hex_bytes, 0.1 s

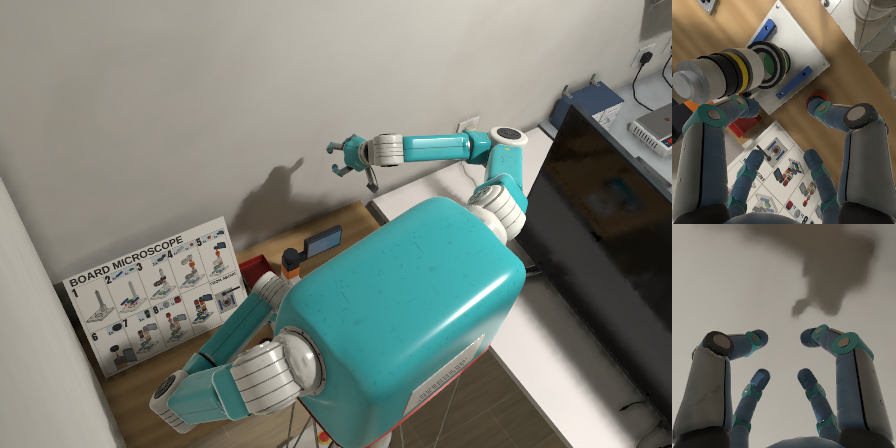R 107 1242 1184, -46 70 55, -82 -57 4, 44, tips 0 -29 123, 29 0 123, 0 29 123, -29 0 123. L -21 1434 833, 10 94 33, 55 22 -81, 62, tips 0 38 123, 37 0 123, 0 -38 123, -38 0 124. Base. Camera 2414, 6 79 61, 100 -8 0

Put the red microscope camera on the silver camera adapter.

800800800800800800A7680080080080080080080080080080080080074D84C8E386884C80D820800800800800800800800800800800800800800800800
